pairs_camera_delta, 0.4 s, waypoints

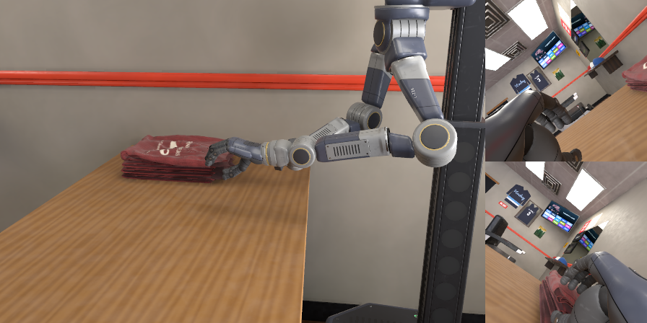R -68 7 1542, -81 53 26, -57 -80 -17, 39, tips 15 20 124, 21 74 126, 4 74 125, -12 75 121, -27 77 109. L -61 17 1297, -67 62 40, 68 73 -1, 39, tips 15 -20 124, 21 -74 125, 4 -74 125, -12 -75 122, -27 -76 109. Base. Camera 1309, 0 -96 -28

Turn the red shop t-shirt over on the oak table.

R: position x=-53 y=-4 z=+4 rotation rx=-0.4 ry=+0.5 rz=+0.1 grip=+1 thumb thumb_x=+0 thumb_y=+0 thumb_z=+0 little little_x=+0 little_y=+0 little_z=+0 | L: position x=+0 y=+0 z=+0 grip=+1 thumb thumb_x=+0 thumb_y=+0 thumb_z=+0 little little_x=+0 little_y=+0 little_z=+0 | base forward=+0 left=+0 turn_left=+0.0
